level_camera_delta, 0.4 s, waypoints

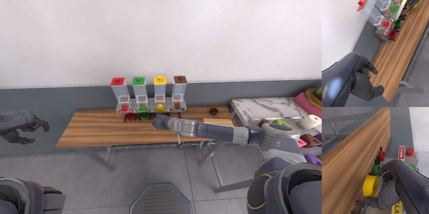R -1 570 376, -3 70 71, -100 0 -4, 32, tips 15 14 124, 15 78 125, 6 44 63, -10 41 57, -22 41 51. L -441 368 186, -16 98 8, -46 0 -89, 18, tips 15 -23 124, 15 -70 125, 6 -43 75, -9 -40 66, -21 -39 60. Base. Camera 1420, 0 76 65, 100 0 0

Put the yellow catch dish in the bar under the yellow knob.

R499506501500500500485t501522496i502479496m500501499r499502499l500500500 L500500500500500500499t500500500i500500500m500500500r500500500l500500500 B500500500
